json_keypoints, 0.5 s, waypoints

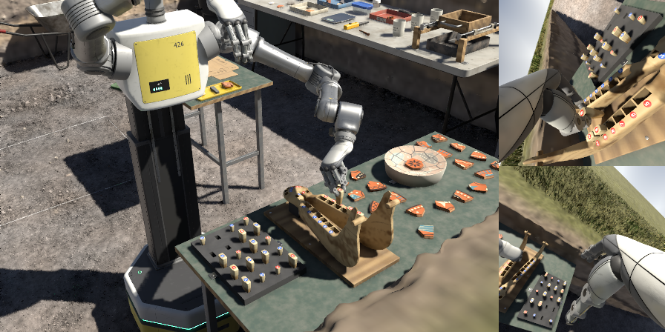R 529 56 604, 0 0 -100, 100 0 0, 104, tips 9 -10 133, 25 112 135, 7 113 135, -11 113 131. L 687 300 158, 41 6 -91, -20 98 -3, 4, tips 16 -35 134, 18 -63 135, 7 -49 68, -11 -46 60. Base. Camera 1727 -537 1055, -76 39 -52, 48 88 -5
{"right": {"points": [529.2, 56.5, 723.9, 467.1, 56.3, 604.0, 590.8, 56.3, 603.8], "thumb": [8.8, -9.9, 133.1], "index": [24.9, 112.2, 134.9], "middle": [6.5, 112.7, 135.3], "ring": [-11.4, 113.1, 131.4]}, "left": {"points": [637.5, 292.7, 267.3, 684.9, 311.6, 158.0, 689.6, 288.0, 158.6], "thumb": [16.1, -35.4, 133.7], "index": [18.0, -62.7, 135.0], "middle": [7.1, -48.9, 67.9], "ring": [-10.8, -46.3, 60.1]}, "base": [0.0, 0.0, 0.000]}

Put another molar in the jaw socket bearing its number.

{"right": {"points": [529.3, 56.3, 724.0, 467.2, 56.0, 604.1, 590.9, 56.1, 603.8]}, "left": {"points": [642.7, 307.9, 246.6, 690.9, 325.9, 137.7, 695.0, 306.3, 138.1], "thumb": [18.1, -51.4, 128.6], "index": [20.1, -47.8, 129.1], "middle": [7.1, -49.0, 67.9], "ring": [-10.8, -46.3, 60.0]}, "base": [-0.1, 0.2, 0.001]}
